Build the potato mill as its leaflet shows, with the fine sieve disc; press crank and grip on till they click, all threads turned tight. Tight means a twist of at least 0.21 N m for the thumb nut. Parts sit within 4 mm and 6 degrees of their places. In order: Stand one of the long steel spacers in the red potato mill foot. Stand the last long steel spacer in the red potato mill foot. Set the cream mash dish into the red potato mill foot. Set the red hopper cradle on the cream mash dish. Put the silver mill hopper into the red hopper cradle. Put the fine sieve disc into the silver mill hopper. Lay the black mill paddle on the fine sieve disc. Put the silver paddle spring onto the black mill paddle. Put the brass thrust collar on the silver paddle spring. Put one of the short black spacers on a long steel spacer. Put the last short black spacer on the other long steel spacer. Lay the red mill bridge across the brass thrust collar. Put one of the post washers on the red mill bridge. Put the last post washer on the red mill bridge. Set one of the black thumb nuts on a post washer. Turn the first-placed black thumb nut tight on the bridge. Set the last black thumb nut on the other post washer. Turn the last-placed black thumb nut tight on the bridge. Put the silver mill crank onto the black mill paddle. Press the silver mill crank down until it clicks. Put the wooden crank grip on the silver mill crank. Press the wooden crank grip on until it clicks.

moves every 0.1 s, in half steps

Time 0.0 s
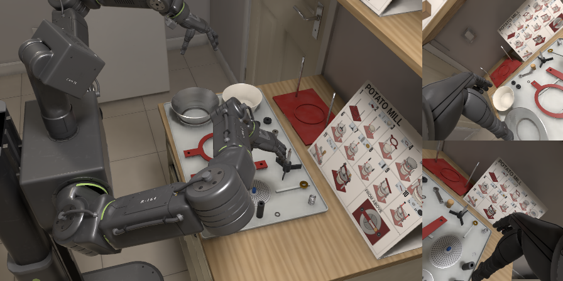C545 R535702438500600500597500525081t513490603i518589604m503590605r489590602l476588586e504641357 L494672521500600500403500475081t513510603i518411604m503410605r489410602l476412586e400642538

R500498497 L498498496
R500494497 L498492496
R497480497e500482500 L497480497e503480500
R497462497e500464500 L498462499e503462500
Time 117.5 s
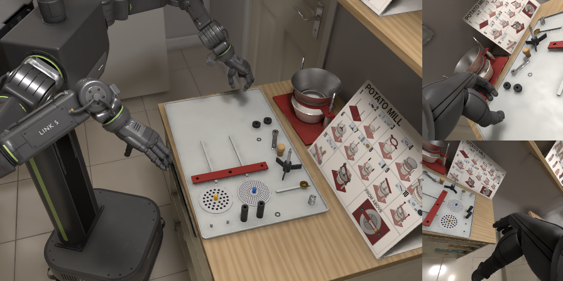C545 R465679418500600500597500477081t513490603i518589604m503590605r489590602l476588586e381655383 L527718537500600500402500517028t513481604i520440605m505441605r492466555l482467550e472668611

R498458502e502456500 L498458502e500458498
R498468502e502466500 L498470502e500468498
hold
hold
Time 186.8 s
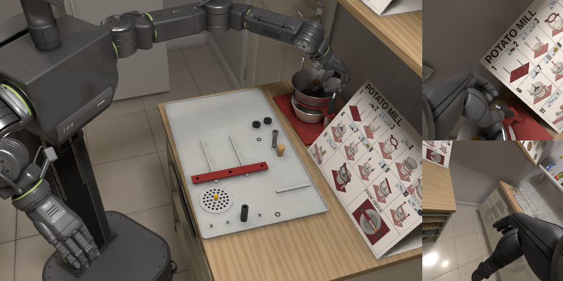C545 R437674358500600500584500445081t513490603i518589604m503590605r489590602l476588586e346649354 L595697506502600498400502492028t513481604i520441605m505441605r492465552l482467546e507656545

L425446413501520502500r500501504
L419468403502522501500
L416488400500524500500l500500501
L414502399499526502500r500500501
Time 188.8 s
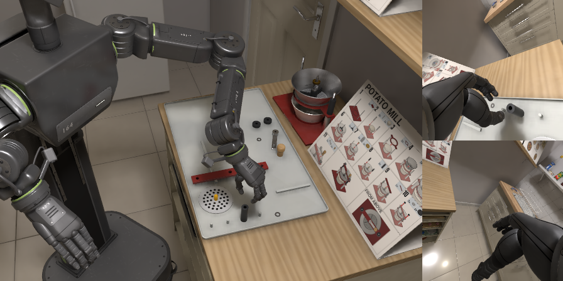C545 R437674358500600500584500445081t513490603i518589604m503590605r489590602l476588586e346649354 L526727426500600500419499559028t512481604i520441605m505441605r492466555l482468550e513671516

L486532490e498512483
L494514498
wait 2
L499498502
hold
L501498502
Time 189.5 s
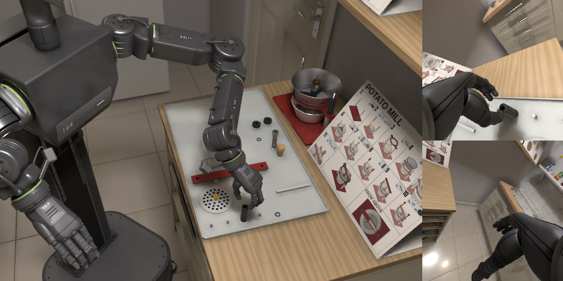C545 R437674358500600500584500445081t513490603i518589604m503590605r489590602l476588586e346649354 L525730424500600500419500559028t512481604i520441605m505441605r492466555l482468550e513672514

L501498504
L501498504
hold
hold
L499510502t500503500i500497500m500497500
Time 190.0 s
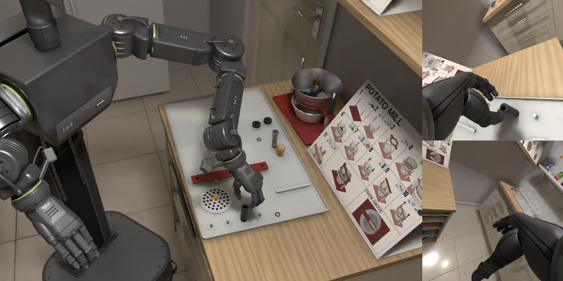C545 R437674358500600500584500445081t513490603i518589604m503590605r489590602l476588586e346649354 L526730425500600500419500559028t512481604i520441605m505441605r492466555l482468550e513672514

L497524503
L497532503i500497500
L497532503
L499528502m500499500
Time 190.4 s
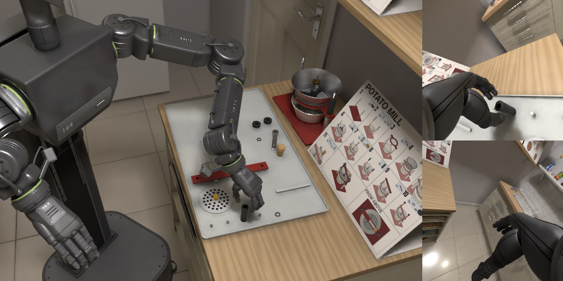C545 R437674358500600500584500445081t513490603i518589604m503590605r489590602l476588586e346649354 L525735425500600500419500559034t512484604i520438605m505438605r492466555l482468550e512675513

L499522502
L498512501
hold
hold
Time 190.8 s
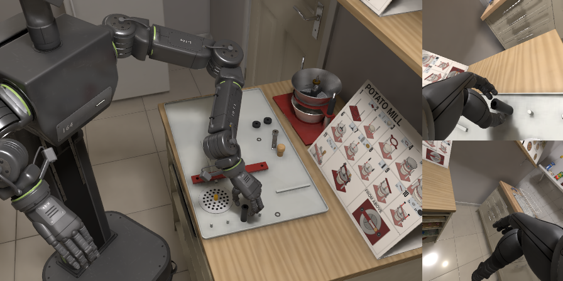C545 R437674358500600500584500445081t513490603i518589604m503590605r489590602l476588586e346649354 L525738425500600500419500559034t512484604i520437605m505437605r492466555l482468550e512676513

L499500502
hold
Lt500498500i500502500m500502500
L499500504501500498500t500492500i500508500m500508500
L499502504t500488500i500512500m500511500
Lt500498500i500501500m500501500
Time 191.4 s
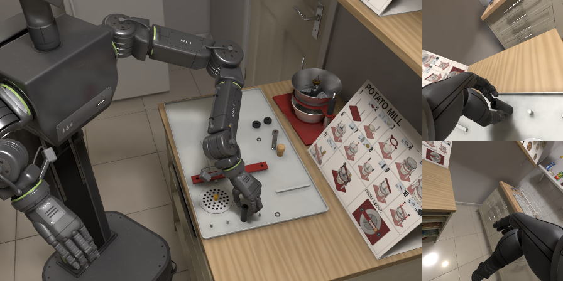C545 R437674358500600500584500445081t513490603i518589604m503590605r489590602l476588586e346649354 L525738425500600500419500559021t512478604i520444605m505444605r492466555l482468550e512676513

Lt501492498i499503499m500503499r500500499l500499499
Lt500498500i500503500m500504500r499500500l500500501
Lm500504500
Lt500503501i500499500
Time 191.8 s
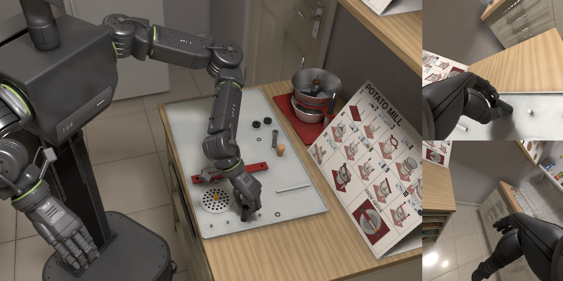C545 R437674358500600500584500445081t513490603i518589604m503590605r489590602l476588586e346649354 L525739425500600500419500559015t512475604i520447606m505447605r491466555l482467550e512677513

Lt501494498i499501499m500500499r500500499l501500499
Lt502487496i499504498m500504498r500500497l501500498
Lt502484495i499508498m500506497
Ll501500498
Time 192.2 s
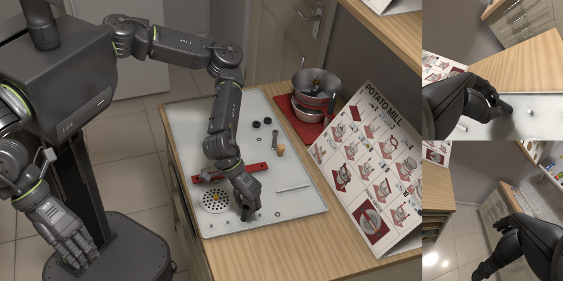C545 R437674358500600500584500445081t513490603i518589604m503590605r489590602l476588586e346649354 L525739425500600500419500559012t513472603i520446605m505448604r491466553l482468549e512677513

Lt501487496i498510497m500508497r500500498l501500498
Lr500500498
L499496502t501486496r500500498l500500498
L498482501t501485495r500500498l500500498
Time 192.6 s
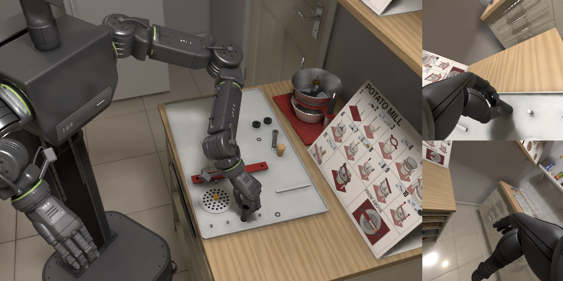C545 R437674358500600500584500445081t513490603i518589604m503590605r489590602l476588586e346649354 L525739425500600500419500559012t513473604i519447605m506449604r491466551l483467546e512677513

L499462502
L501444504i499509497r500499498l500499498
L506434510e508464515
L519424530498498499500e507454533
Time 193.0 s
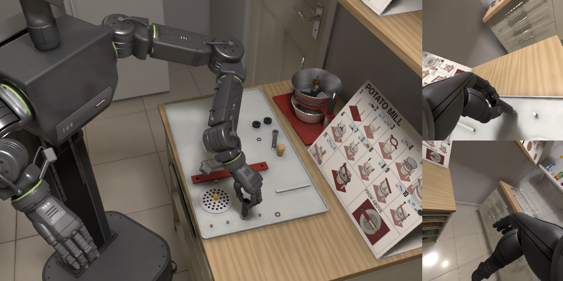C545 R437674358500600500584500445081t513490603i518589604m503590605r489590602l476588586e346649354 L526730425501600500419500559012t513473604i520447605m506449604r492466549l482467544e513673515

L535418553500492500500r500499498l500499499
L549420578500486500500
L557430593500482500500
L561442600498480499500
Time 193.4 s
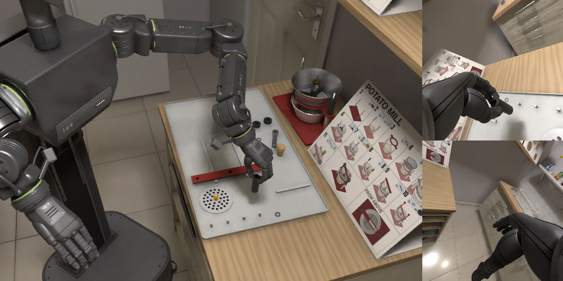C545 R437674358500600500584500445081t513490603i518589604m503590605r489590602l476588586e346649354 L534716437501600500415501553012t513473604i520447605m506449604r492465547l482466543e513665526

L562448604500478500500
L562454606500476500500
L559458608501476498500
L558462612501474498500e471474567
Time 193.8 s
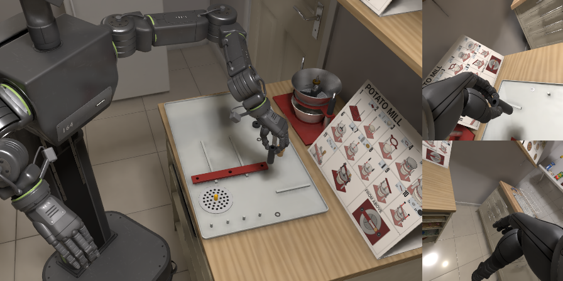C545 R437674358500600500584500445081t513490603i518589604m503590605r489590602l476588586e346649354 L546708456501600499409501540012t513473604i520447605m506449604r492465547l482466543e508661541

L558464614501472498500
L557466616500472500500
L555468615500472500500
L553472616498470499500
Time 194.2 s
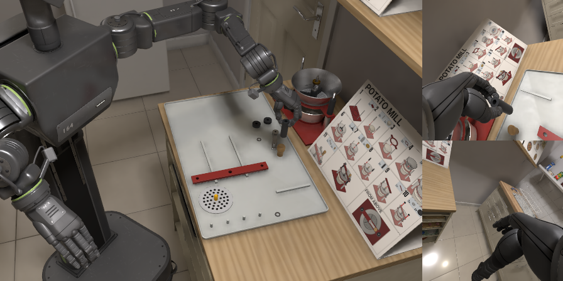C545 R437674358500600500584500445081t513490603i518589604m503590605r489590602l476588586e346649354 L557702476501600499403502524012t513473604i520447605m506449604r492465547l482466543e502657552

L550474618501470498500
L548474617501470498500
L548476619501472498500
L545476621501472498500
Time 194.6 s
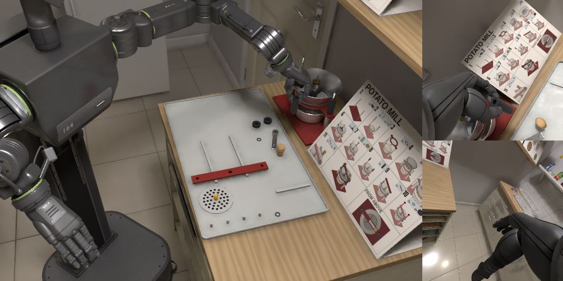C545 R437674358500600500584500445081t513490603i518589604m503590605r489590602l476588586e346649354 L567697497502600499400502506012t513473604i520447605m506449604r492465547l482466543e496656561

L543478622501472498500
L539480621501472498500
L539480623501474498500
L534482624501474498500
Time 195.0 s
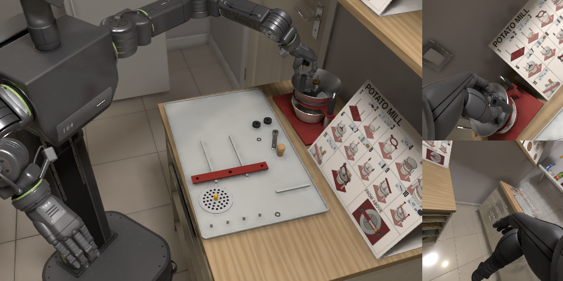C545 R437674358500600500584500445081t513490603i518589604m503590605r489590602l476588586e346649354 L575694520503600499401503489012t513473604i520447605m506449604r492465547l482466543e491655566

L532482625501476498500
L529484626501478498500
L525486627501480498500
L520490624501482498500m499506498r500499499l500499500
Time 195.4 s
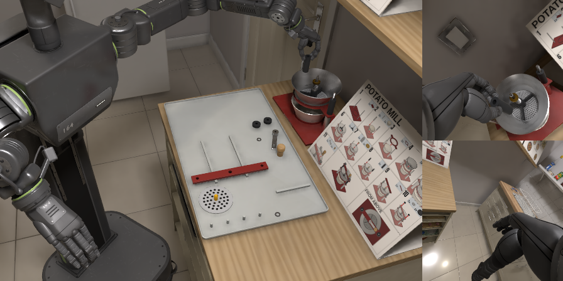C545 R437674358500600500584500445081t513490603i518589604m503590605r489590602l476588586e346649354 L581691542503600499403503475012t513473604i520447605m506449604r492465547l482466543e488655569

L513494616501486498500
L507500593501490498500
L502504569
L498504537
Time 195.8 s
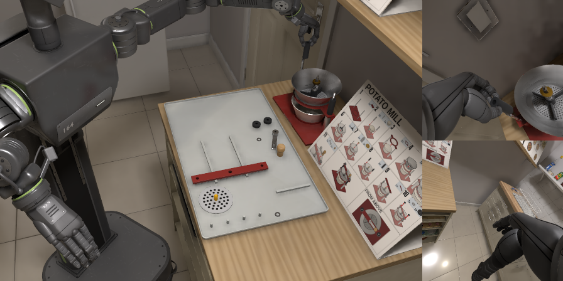C545 R437674358500600500584500445081t513490603i518589604m503590605r489590602l476588586e346649354 L584691560504600499405503468012t513473604i520447605m505449605r492464547l481465543e486654570

hold
hold
hold
hold
hold
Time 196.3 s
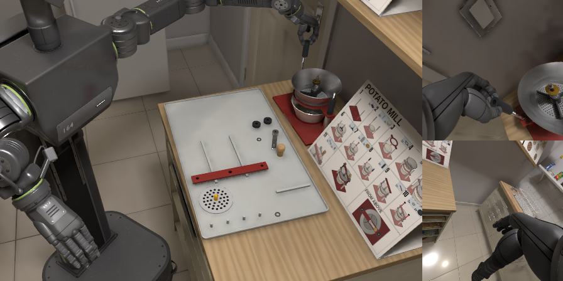C545 R437674358500600500584500445081t513490603i518589604m503590605r489590602l476588586e346649354 L584691562504600499405504468012t513473604i520447605m505449605r492464547l481465543e486654571

L496498499
L494498498
hold
hold
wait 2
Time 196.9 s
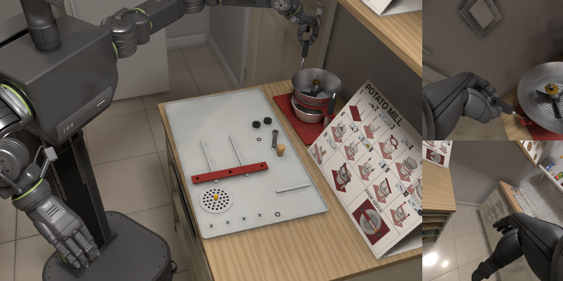C545 R437674358500600500584500445081t513490603i518589604m503590605r489590602l476588586e346649354 L583691562504600499405504468012t513473604i520447605m505449605r492464547l481465543e485654571

L498500499499500502500
hold
L496504499499500502500
L496508499
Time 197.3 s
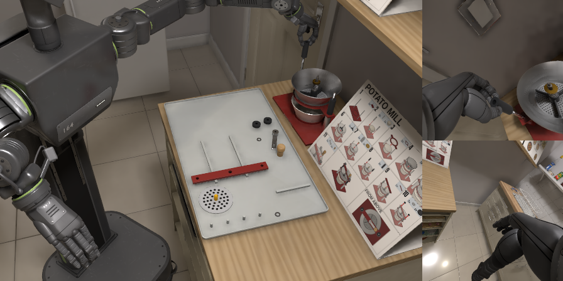C545 R437674358500600500584500445081t513490603i518589604m503590605r489590602l476588586e346649354 L583692562503600499405503468012t513473604i520447605m505449605r492464547l481465543e486654571

L496510499
L498512501
L498512501
L498512501
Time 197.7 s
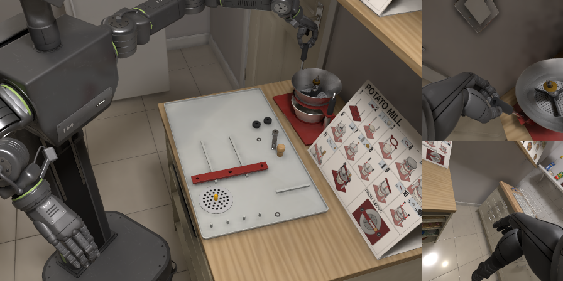C545 R437674358500600500584500445081t513490603i518589604m503590605r489590602l476588586e346649354 L583694562503600499405502468012t513473604i520447605m505449605r492464547l481465543e486655571

L498510499
L498510499
L498510499
L498510499t500485495
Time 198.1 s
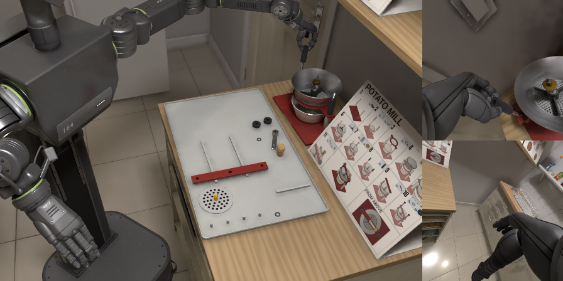C545 R437674358500600500584500445081t513490603i518589604m503590605r489590602l476588586e346649354 L583697562503600499405503468012t513473604i520447605m505449605r492464547l481465543e486655571

hold
L496502501
L494502500
L494502498
